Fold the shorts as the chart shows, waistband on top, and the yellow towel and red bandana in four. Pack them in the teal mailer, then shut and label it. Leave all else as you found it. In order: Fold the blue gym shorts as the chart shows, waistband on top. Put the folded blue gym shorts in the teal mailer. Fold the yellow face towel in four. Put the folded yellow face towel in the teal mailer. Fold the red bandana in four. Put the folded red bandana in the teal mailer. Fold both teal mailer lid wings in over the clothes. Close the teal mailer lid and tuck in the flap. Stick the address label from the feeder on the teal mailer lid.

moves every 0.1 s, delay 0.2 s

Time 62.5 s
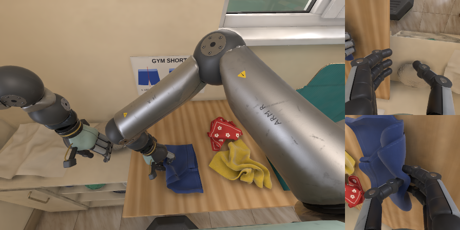C548 R493643316539592504408539492004t500494641i523507644m500516647r477508645e522530318 L431616312509600500401509494042t500531645i523471647m500471647r477471647e365525274

R508480500500497499500i500493497r500491496e503477494
R509478500500496499500e502473491
R510477499500497498500i500492496r500490496e504475492
R512475500500497498500m500481493
R513473501500496499500t500517490
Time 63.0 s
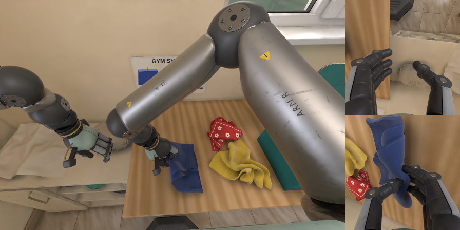C548 R497633316538592505409539488004t500494641i523507644m500516647r477508645e526519316 L431616312509600500401509494042t500531645i523471647m500471647r477471647e365525274

R514472501500496499500i500492497e509471487
R515471500501497498500e507467483
R516469500501497498500e512472486
R515470500500497498500e516477490
R510482500500498499500i500492496
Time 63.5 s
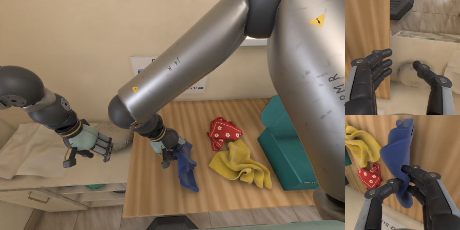C548 R503618317540591508411541482004t500494641i523506644m500516647r477508645e531504311 L431615312509600500401509494042t500531645i523471647m500471647r477471647e365525273

R505494500t500518490
hold
hold
hold
hold
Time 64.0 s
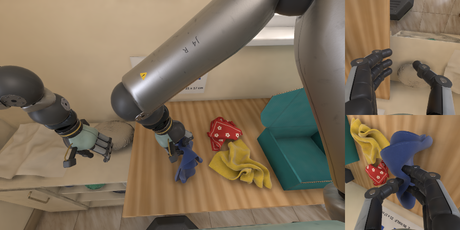C548 R508610317541591510412542480004t500494641i523506644m500516647r477508645e536498308 L431616312509600500401509494042t500531645i523471647m500471647r477471647e365525274

hold
R501499499
hold
hold
hold
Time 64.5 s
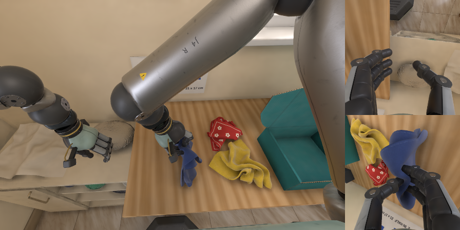C548 R508610317541591510412542480004t500494641i523506644m500516647r477508645e536498308 L431616312509600500401509494042t500531645i523471647m500471647r477471647e365525274

hold
hold
hold
hold
hold
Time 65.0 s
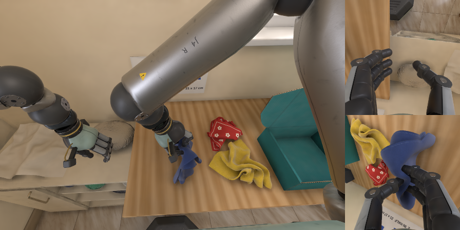C548 R508610317541591510412542480004t500494641i523506644m500516647r477508645e536498308 L431616312509600500401509494042t500531645i523471647m500471647r477471647e365525274

hold
hold
hold
hold
hold
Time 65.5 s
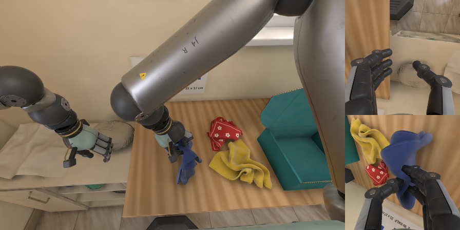C548 R508610317541591510412542480004t500494641i523506644m500516647r477508645e536498308 L431616312509600500401509494042t500531645i523471647m500471647r477471647e365525274

hold
hold
hold
hold
hold
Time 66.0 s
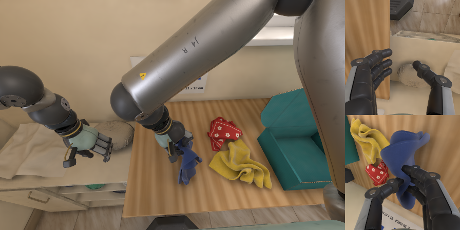C548 R508610317541591510412542480004t500494641i523506644m500516647r477508645e536498308 L431616312509600500401509494042t500531645i523471647m500471647r477471647e365525274

hold
hold
hold
hold
hold
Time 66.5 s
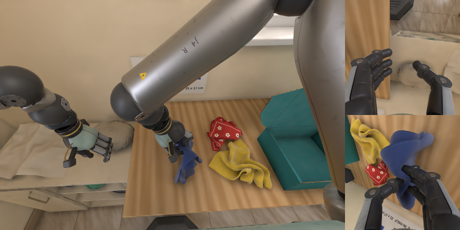C548 R508610317541591510412542480004t500494641i523506644m500516647r477508645e536498308 L431616312509600500401509494042t500531645i523471647m500471647r477471647e365525274

hold
hold
hold
hold
hold
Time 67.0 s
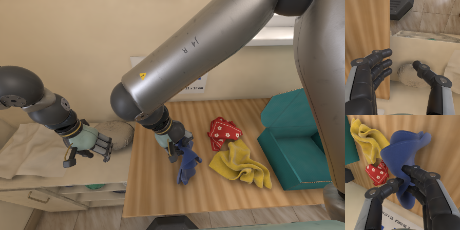C548 R508610317541591510412542480004t500494641i523506644m500516648r477508645e536498308 L431616312509600500401509494042t500531645i523471647m500471647r477471647e365525274

hold
hold
hold
hold
hold
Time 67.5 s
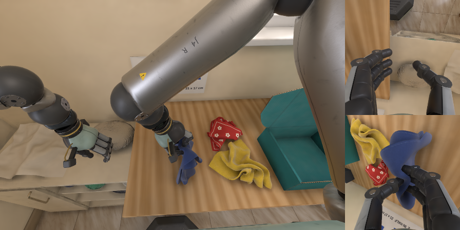C548 R508610317541591510412542480004t500494641i523506644m500516648r477508645e536498308 L431616312509600500401509494042t500531645i523471647m500471647r477471647e365525274

hold
hold
hold
hold
hold
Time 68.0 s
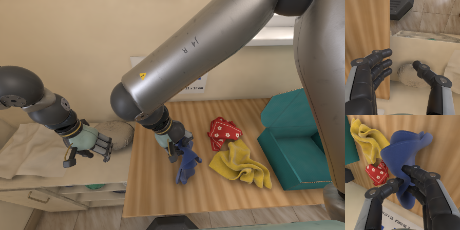C548 R508610317541591510412542480004t500494641i523506644m500516647r477508645e536498308 L431616312509600500401509494042t500531645i523471647m500471647r477471647e365525274

hold
hold
hold
hold
R501498499 L501498499
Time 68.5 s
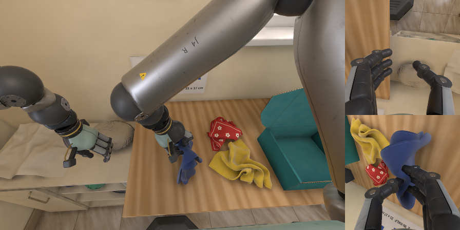C548 R508610317541591510412542480004t500494641i523506644m500516648r477508645e536498308 L431616312509600500401509494042t500531645i523471647m500471647r477471647e365525274

R501493499e499494500 L501493499e501494501
R501486499e499487500 L501486499e501486501
R501479499e500481500 L501479499e500480500
R501474498e501477498 L502473498e500478499
R501475498e501478498 L502474498e500479500
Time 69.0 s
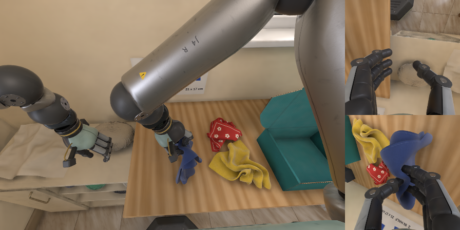C548 R508610317541591510412542480004t500494641i523506644m500516648r477508645e536497307 L431615312509600500401509494042t500531645i523471647m500471647r477471647e365525273

R501478499e500481500 L501479499e500481501
R501480499e499482501 L501481500e500481501
R501481499e499481501 L501481500e500481501
R501480499e499480500 L501479499e500480501
R501482499e498482501 L501482498e500481501
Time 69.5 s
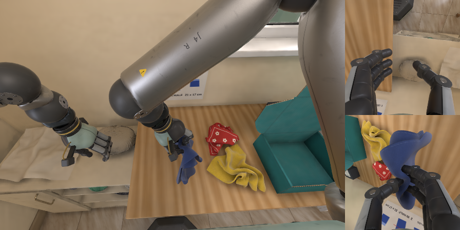C548 R507608317541591510412542480004t500494641i523506644m500516648r477508645e536496307 L431614312509600500401509494042t500531645i523471647m500471647r477471647e365524273

R501488499e497487503 L501488498e500485503
L501496499
hold
hold
hold
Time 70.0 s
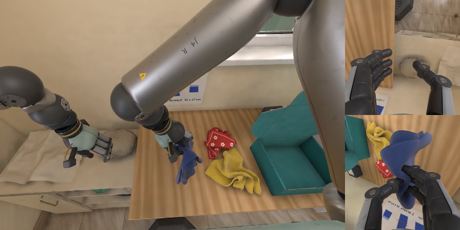C548 R507610317541591510412542480004t500494641i523506644m500516648r477508645e535498308 L431616312509600500401509494042t500531645i523471647m500471647r477471647e365525274

R502498498
hold
B498495500
B493483500
B488469500
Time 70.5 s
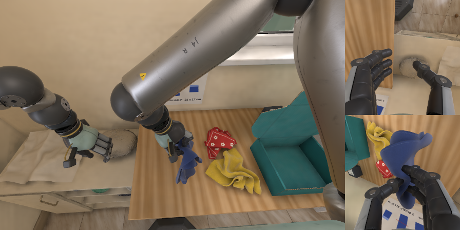C548 R508610317541591510412542480004t500494641i523506644m500516648r477508645e536498308 L431616312509600500401509494042t500531645i523471647m500471647r477471647e365525274

B484457500
B481450500
B480450500
B482454499
B485463500
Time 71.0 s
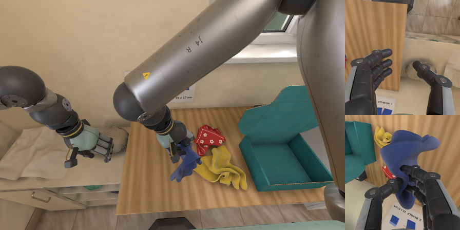C548 R509610317541591510412542480004t500494641i523506644m500516648r477508645e538497308 L432615311509600500401509494042t500531645i523471647m500471647r477471647e366524274

B491476500
B496491500
hold
hold
hold
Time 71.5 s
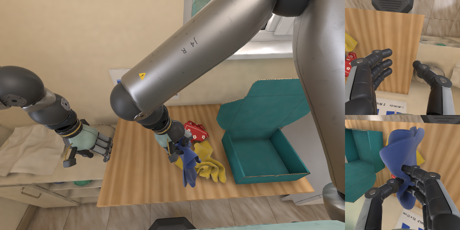C548 R507610318541591510411542480004t500495641i523506644m500516648r477508645e533498309 L430615312509600500401509494042t500531645i523471647m500471647r477471647e363525274

hold
hold
hold
hold
hold
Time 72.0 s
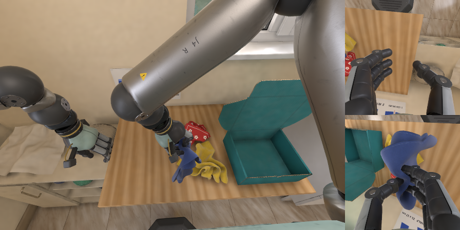C548 R508610317541591510412542480004t500494641i523506644m500516648r477508645e536498308 L431616312509600500401509494042t500531645i523471647m500471647r477471647e365525274

hold
hold
R503499499500499500500
R509498504500493501500
R515498508499486501500
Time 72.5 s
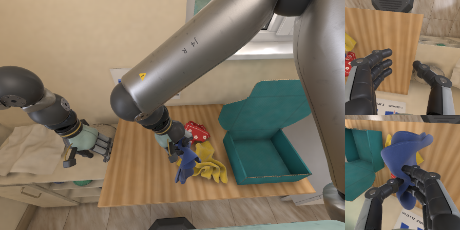C548 R508610317541591510412542480004t500494641i523506644m500516648r477508645e536498308 L431616312509600500401509494042t500531645i523471647m500471647r477471647e365525273

R518498510499483502500
R519498510499483502500r500490496
R520497510499483501500
R521497510499483501500
R522498509499483502500e529493496
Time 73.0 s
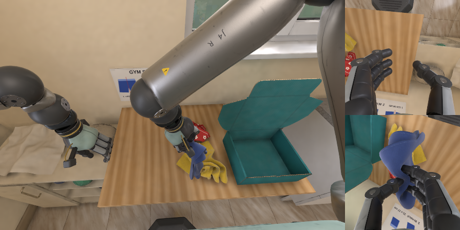C548 R514610322536592517418540459003t500495641i523506644m500516648r477508645e545495308 L431616312509600500401509494042t500531645i523471647m500471647r477471647e365525273

R524498509499483502500r500490495e531493495
R526498509499483502500m500480492
R526498508499483501500i500492496
R527498508499483501500
R528498507500483501500e548508496
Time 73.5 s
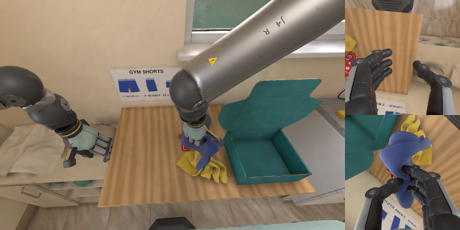C548 R526609328526593525435536433003t500495641i523506644m500516648r477507645e562491305 L431616312509600500401509494042t500531645i523471647m500471647r477471647e365525273

R529499506501484501500e554518498
R532500506502485500500e557524497
R536499507503485499500e555522489
R538498507503485499500e558524482
R539498506503485499500e561530476
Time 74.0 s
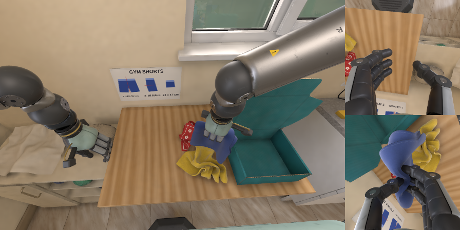C548 R541609332515594532458535416003t500495641i523506644m500516648r477507645e589497303 L431615312509600500401509494042t500531645i523471647m500471647r477471647e365525273

R540499506503485499500
R539499505502485499500
R538498506503485499500e551544458
R538499506503485498500e546549456
R536499505503486498500
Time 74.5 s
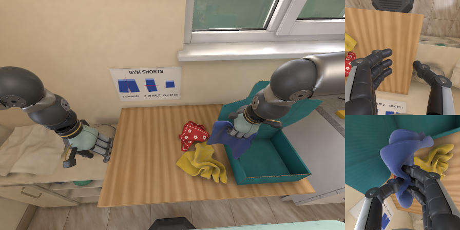C548 R562609336506592539484539409003t500495641i523506644m500516648r477507645e621514286 L431616312509600500401509494042t500531645i523471647m500471647r477471647e364525273

R533499505504491499500
R531500505505496500500
R530502505505499499500
R529503505505499499500
R528504505505499500500
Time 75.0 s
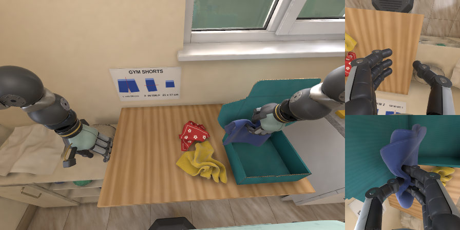C548 R581609340498589545502545411003t500495641i523506644m500516648r477507645e639538263 L431615312509600500401509494042t500531645i523471647m500471647r477471647e364525274

R528505504505499500500e505526473
R528505504505500500500e503520474
R527506503505500500500
R525507503505499499500
R523506504505499499500
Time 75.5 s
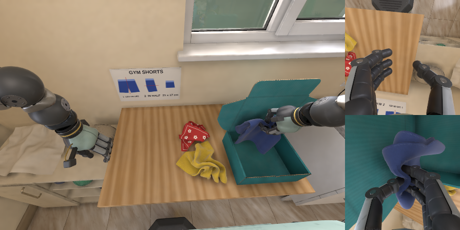C548 R597613343497585552503553415003t500495641i523506644m500516648r477507645e642554247 L431616312509600500401509494042t500531645i523471647m500471647r477471647e364525274

R513503502
R504500500
hold
hold
hold
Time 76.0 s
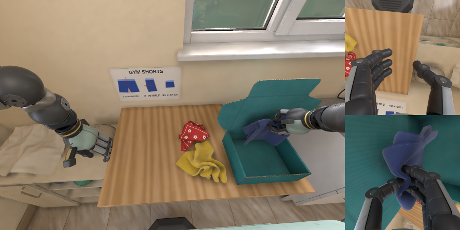C548 R607616345497582557505557418003t500495641i523506644m500516648r477507645e642560239 L431616312509600500401509494042t500531645i523471647m500471647r477471647e364525274

hold
R498499498
R497498498
R498498498
hold
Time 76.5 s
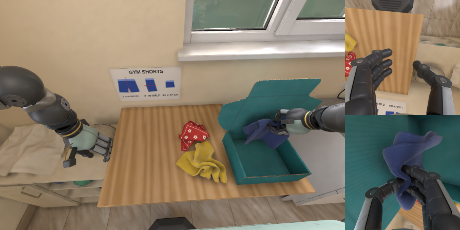C548 R606616345497582557505557418003t500495641i523506644m500516648r477507645e642560239 L431616312509600500401509494042t500531645i523471647m500471647r477471647e364525274

hold
hold
hold
hold
hold
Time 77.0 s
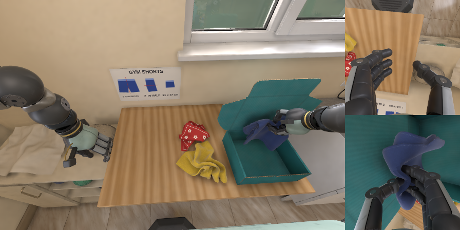C548 R606615345497582557505557418003t500495641i523506644m500516648r477507645e642559239 L431616312509600500401509494042t500531645i523471647m500471647r477471647e364525274

hold
hold
hold
hold
hold
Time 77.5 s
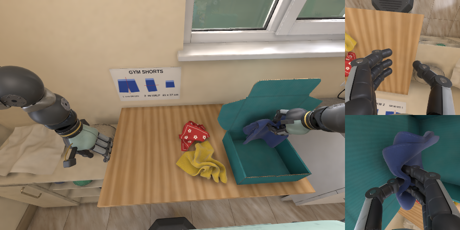C548 R606615345497582557505557418003t500495641i523506644m500516648r477507645e642560239 L431616312509600500401509494042t500531645i523471647m500471647r477471647e364525274

hold
hold
hold
hold
hold
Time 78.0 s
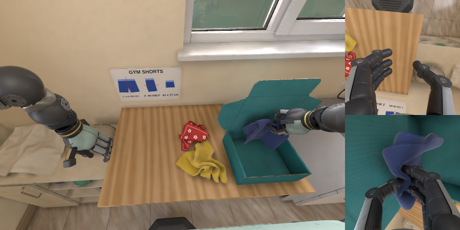C548 R606615345497582557505557418003t500495641i523505644m500516648r477507645e642559239 L431616312509600500401509494042t500531645i523471647m500471647r477471647e364525274

hold
hold
hold
hold
hold
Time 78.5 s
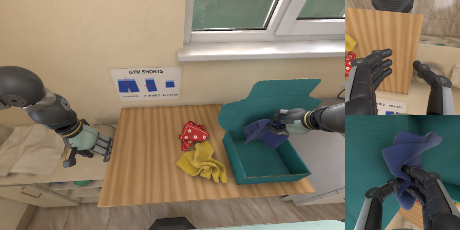C548 R606615345497582557505557418003t500495641i523505644m500516648r477507645e642559239 L431616312509600500401509494042t500531645i523471647m500471647r477471647e364525274

hold
hold
hold
hold
hold
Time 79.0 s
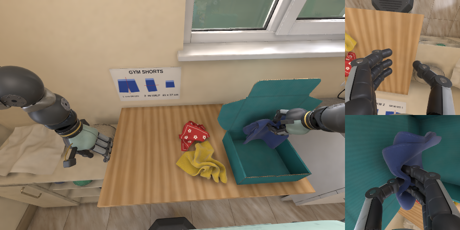C548 R606615345497582557505557418003t500495641i523505644m500516648r477507645e642559239 L431616312509600500401509494042t500531645i523471647m500471647r477471647e364525274

hold
hold
hold
hold
hold
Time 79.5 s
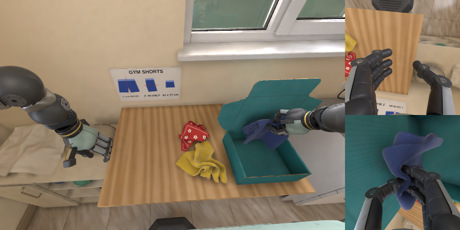C548 R606615345497582557505557418003t500495641i523505644m500516648r477507645e642559239 L431616312509600500401509494042t500531645i523471647m500471647r477471647e364525274

hold
hold
R498510507504500501500
R497520515509500501500
R498523515510500500500e501500493
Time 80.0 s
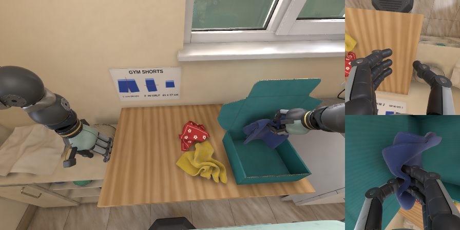C548 R606615345497582557505557418003t500495641i523505644m500516648r477507645e642559239 L431616312509600500401509494042t500531645i523471647m500471647r477471647e364525274

R499521511510500500500e500497494
R498520508511500501500e500496493
R498517505511500501500e500497494
R499515502511500501500e500497495
R500512500510500500500e500496498
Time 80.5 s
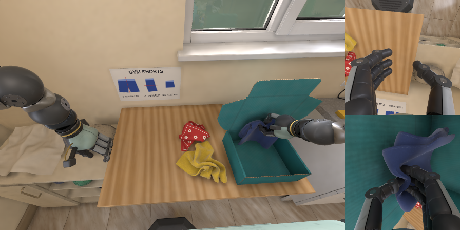C548 R605627352496571570504570429003t500495641i523505644m500516648r477507645e642559236 L431616312509600500401509494042t500531645i523471647m500471647r477471647e364525274

R501509496505500500500e500496500
R500507492500500500500e500497500
R499505487498500500500e500496496
R500504482497500500500e500493492
R501504478496500500500e499495488
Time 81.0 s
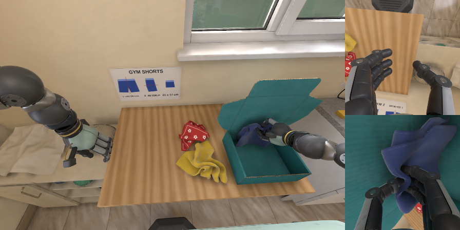C548 R605634352496563577503577437003t500495641i523505644m500516648r477507645e642557234 L431615312509600500401509494042t500531645i523471647m500471647r477471647e364525274

R501504477497500499500e498500484
R500504478497500499500e498501484
R501505480496500500500e498500487
R501506482495500500500e499498491
R501509482493500499500e500499495
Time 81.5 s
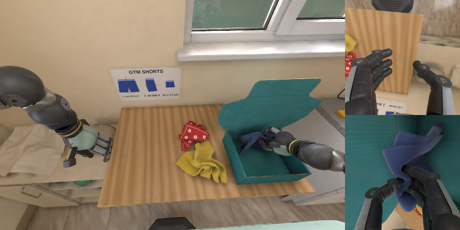C548 R606637341496568573504573432003t500495641i523505644m500516648r477507645e641556227 L431616312509600500401509494042t500531645i523471647m500471647r477471647e364525274

R501510482492500499500
R500511482492500500500
R500511483492499500500
R500512485492499499500
R500513487492500499500
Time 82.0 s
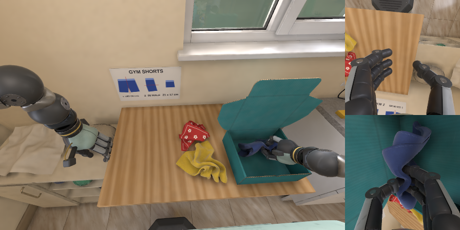C548 R606642331497577564504564423003t500495641i523505644m500516648r477507645e641555223 L431615312509600500401509494042t500531645i523471647m500471647r477471647e364525274

R500513490492500499500
R500513492491500499500
R500514493490500499500
R500514494489500500500
R500515495489500500500
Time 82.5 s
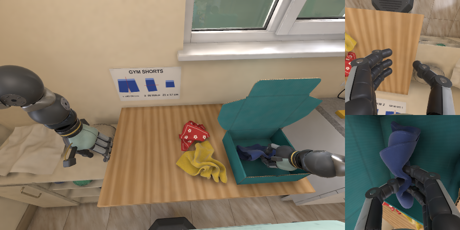C548 R607650325497586551505551414003t500496641i523505644m500516648r477507645e642553229 L431615312509600500401509494042t500531645i523471647m500471647r477471647e364525274

R499515496490500499500
R499516497490500499500
R499517498489500499500
R499516498490500499500m500480492
R499509499494500499500
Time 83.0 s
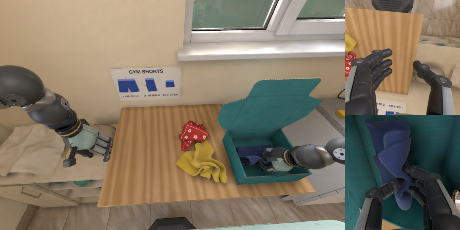C548 R607659323498594534505534406003t500496641i523505644m500516648r477507645e643553243 L431615312509600500401509494042t500531645i523471647m500471647r477471647e364525274

R500502499
hold
hold
hold
hold
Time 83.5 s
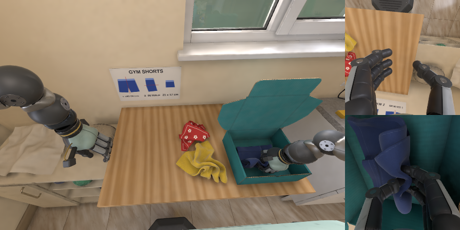C548 R607664322499597524505524403003t500496641i523505644m500516648r477507645e642553251 L431615312509600500401509494042t500531645i523471647m500471647r477471647e364525274

hold
hold
R499505500503500500500
R499510500506500501500
R499510501507500501500
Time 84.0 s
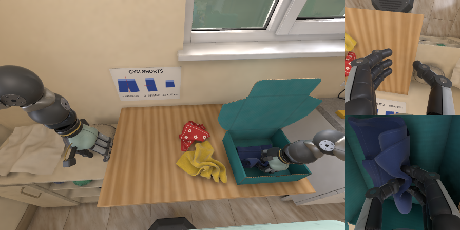C548 R607664322499597524505524403003t500496641i523505644m500516648r477507645e642553251 L431615312509600500401509494042t500531645i523471647m500471647r477471647e364525274

R500507502507500500500
R499505503505500500500
R499505505504500500500
R500505508504500500500
R500505509503500500500
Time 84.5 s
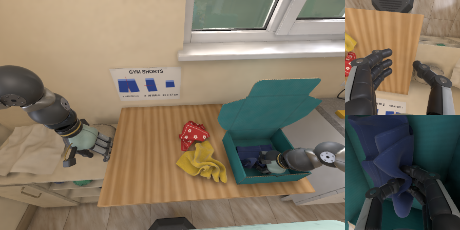C548 R607667324498594534505535406003t500496641i523505644m500516648r477507645e643554249 L431615312509600500401509494042t500531645i523471647m500471647r477471647e364525274

R500506509503500501500
R500506509503500501500
R500505506
hold
hold
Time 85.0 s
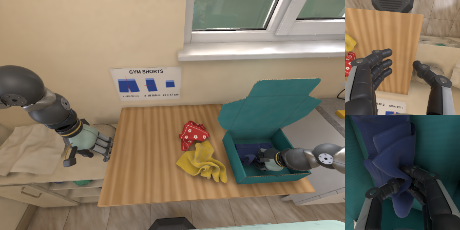C548 R607668329498592540505540409002t500496641i523505644m500516648r477507645e643554251 L431615312509600500401509494042t500531645i523471647m500471647r477471647e365525275

hold
R500505499498499500500t500514492i500494497m500481493r500492496
R501504498496499500500t500512494i500496498m500483494r500493497
R501504497495500500500t500507497i500499499m500486495r500496498
R500503496495500499500t500497502i500504502m500492498r500502501
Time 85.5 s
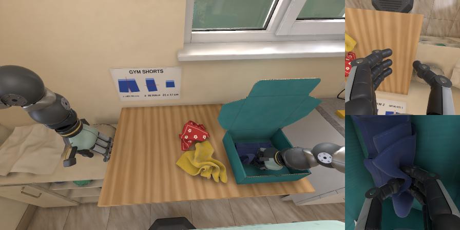C548 R607668329498592539505539408003t500496641i523505644m500516648r477507645e643554252 L431615312509600500401509494042t500531645i523471647m500471647r477471647e365525275

R500503496494500499500t500488504i500510503m500499499r500508502
R501502495494500500500t500490504i500508503m500497499r500506502
R501501495494500500500t500488503i500511502m500501499r500509501
R500500496495500499500t500493502i500507502m500500499r500506501
R499499496495500499500t500491501i500509501m500504499r500509500
